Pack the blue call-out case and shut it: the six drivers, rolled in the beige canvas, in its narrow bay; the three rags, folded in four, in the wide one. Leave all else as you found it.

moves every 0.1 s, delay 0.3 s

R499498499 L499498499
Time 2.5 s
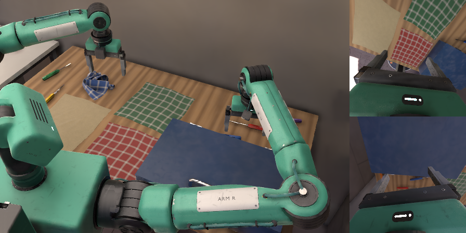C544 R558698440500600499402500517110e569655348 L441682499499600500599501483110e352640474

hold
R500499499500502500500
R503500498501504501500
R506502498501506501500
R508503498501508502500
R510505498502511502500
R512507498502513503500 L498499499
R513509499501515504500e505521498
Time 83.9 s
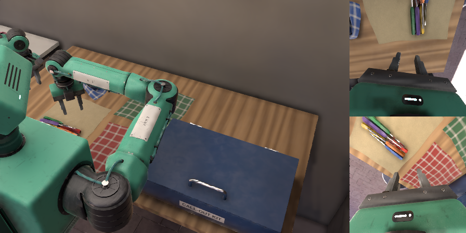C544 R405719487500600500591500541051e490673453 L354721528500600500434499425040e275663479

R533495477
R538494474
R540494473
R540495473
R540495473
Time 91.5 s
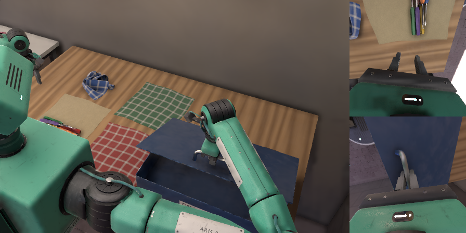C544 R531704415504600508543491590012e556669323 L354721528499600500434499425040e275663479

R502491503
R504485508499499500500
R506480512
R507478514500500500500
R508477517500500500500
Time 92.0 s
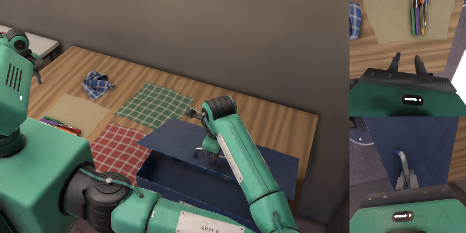C544 R532702416504600508543491590012e557670325 L354721528499600500434499425040e275663479

R510475520499499500500
R510476522
R511477523500499501500
R511479524500499501500e503496528 Le501500501
R512481525500499500500e502489526 Le501501501
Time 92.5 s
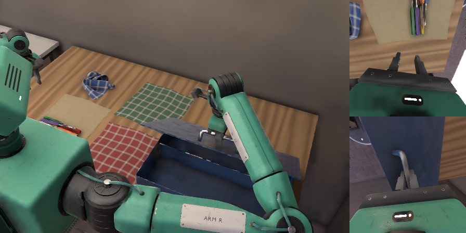C544 R536690425503600505543494590012e560670339 L354721528499600500434499425040e275663479

R512483526499500500500e500483524
R513484527e499482522 Le500500501
R513485528500499501500e498480523
R513487528499499501500e497478522
R513489528e496478521
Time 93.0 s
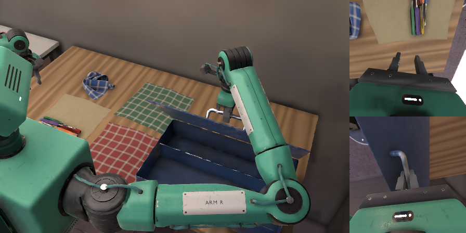C544 R542680438501600502544497590012e562665354 L354721528499600500434499425040e275664479

R513491529500499500500e495478521
R513493529500499500500e494479521
R513494528500499501500e493480522
R513496527499499501500e493485523
R512497525e493488522
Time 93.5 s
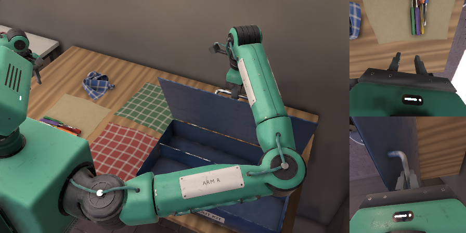C544 R549674453500600500543500590012e560653366 L354721528499600500434499425040e275663479

R510498520500499500500e493488517
R507499515e495493514
R506499512e496497512
R505500509500499500500
hold
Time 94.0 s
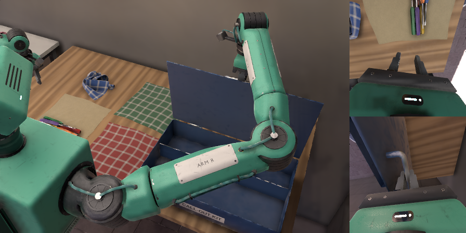C544 R556672466499600498543503590012e556644377 L354721528499600500434499425040e275663479

R501500501
hold
hold
hold
R501500501
R502500503
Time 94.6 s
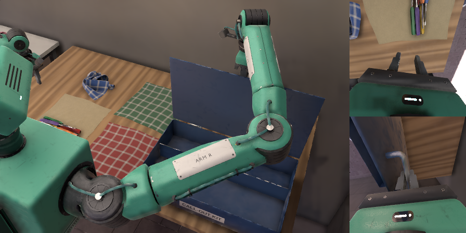C544 R557672470499600497543503590012e555642382 L354721528500600500434499425040e275664478

R502500504
R502500504
R503500504
R503500504
R503500504
R503500504500499501500
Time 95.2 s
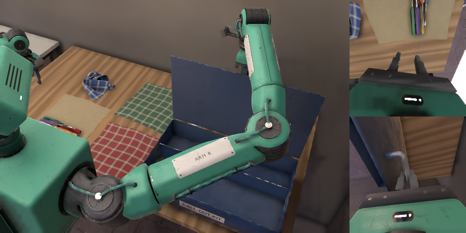C544 R558672472499600497543503590012e554642383 L354721528499600500434499425040e275664478

R503500504
R503500504
R502500504
R502500504
R503500504500499500500
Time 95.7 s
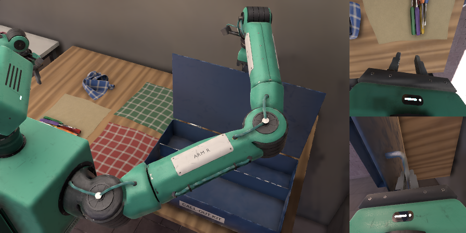C544 R560673474498600497543504590012e553642387 L354721528500600500434499425040e275664478

R503500504
R503500504
R502500504
R502500504
R502500504
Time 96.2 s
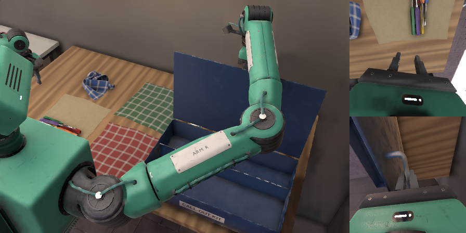C544 R561673477498600496543504590012e552642390 L354721528500600500434499425040e275664478

R503500504
R503500504500500500500
R502500504
R500497498
hold
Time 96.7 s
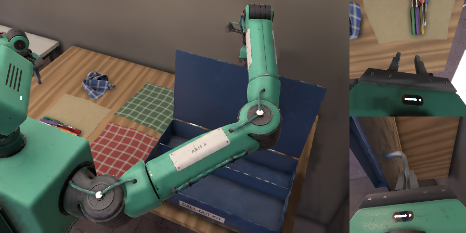C544 R562674480498600496543504590012e551642393 L354721528500600500434499425040e275664478

hold
hold
R500498499
hold
R500499499500499500500
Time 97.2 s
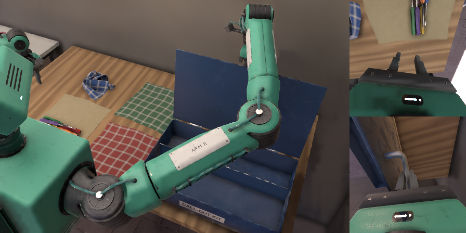C544 R562674480498600496544505590012e551642393 L354721528499600500434499425040e275664478

R501500500500499501500
R502501502
R503502504
R504503505
R505503506
R501498500500500500500
hold
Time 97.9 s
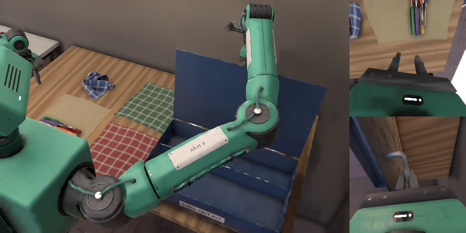C544 R563674480497600495543506590012e550642394 L354721528500600500434500425040e275663479

hold
hold
hold
hold
hold
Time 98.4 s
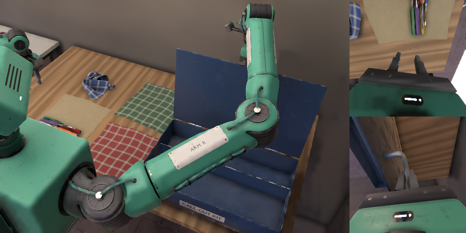C544 R563674481497600495544506590012e550642395 L354721528500600500434499425040e275664479

R500498499
R500498497
R500498498
R501500500500500500511
hold
hold
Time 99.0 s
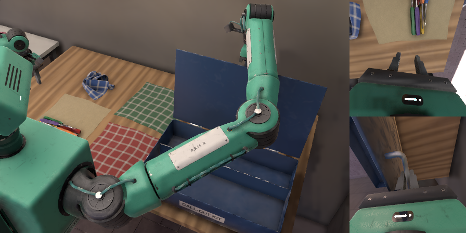C544 R562674480497600495544506590012e551642394 L354721528500600500434499425040e275663479

hold
hold
hold
hold
hold
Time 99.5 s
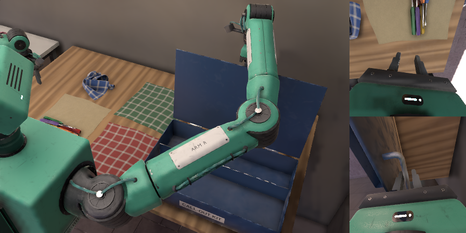C544 R563674481497600495544506590023e551642394 L354721528499600499434499425040e275664478

R500492499501500500500
R500484499502499499500
R499476499503499498500
R498471500505500498500
R497464499508500497500
